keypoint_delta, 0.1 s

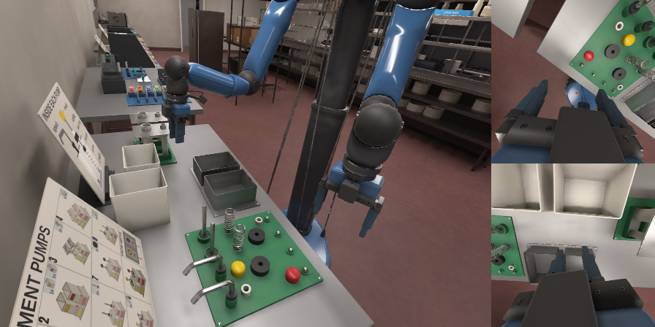R -204 382 770, -5 100 -5, -64 0 77, 34. L 245 368 403, 0 100 0, -81 0 59, 94. Base. Camera 589, 5 52 85, 100 -9 0

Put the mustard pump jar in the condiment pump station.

R456505514489499495496499500 L500500500 B500500500
